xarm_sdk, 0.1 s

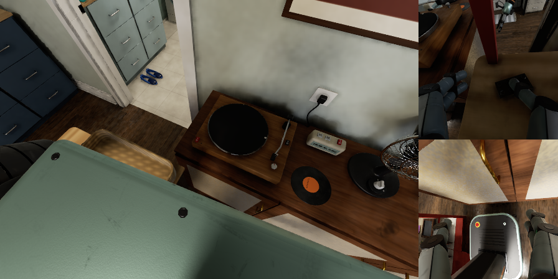R 169 -175 673, 48 34 -81, 0 -92 -39, 126, tips 0 -75 146, 12 74 147, -12 74 147. L 211 323 872, 13 -76 -64, -98 2 -21, 74, tips 0 46 146, 12 -45 146, -12 -45 146. Base. Camera 110 25 1578, 44 17 -88, 37 -93 0
right.set_servo_cartesian([169.5, -175.4, 673.4, -154.5, -26.2, -12.2])
right.set_gripper_position(850)
right.move_thumb(0.0, -74.9, 145.6)
right.move_index(11.5, 73.7, 146.7)
right.move_middle(-11.5, 73.7, 146.7)
left.set_servo_cartesian([210.6, 323.4, 871.8, -161.4, -47.7, -105.0])
left.set_gripper_position(498)
left.move_thumb(0.0, 46.1, 145.5)
left.move_index(11.5, -45.0, 146.5)
left.move_middle(-11.5, -45.0, 146.5)
base.move(0.0, 0.0, 0.0)

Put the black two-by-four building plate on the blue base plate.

right.set_servo_cartesian([169.8, -175.1, 673.4, -154.5, -26.1, -12.2])
right.move_index(11.5, 73.6, 146.8)
right.move_middle(-11.5, 73.6, 146.8)
left.set_servo_cartesian([211.9, 325.8, 870.2, -160.8, -47.4, -105.4])
left.set_gripper_position(503)
left.move_thumb(0.0, 46.5, 146.0)
left.move_index(11.5, -45.2, 146.4)
left.move_middle(-11.5, -45.2, 146.4)
base.move(-0.1, -0.1, 0.0)
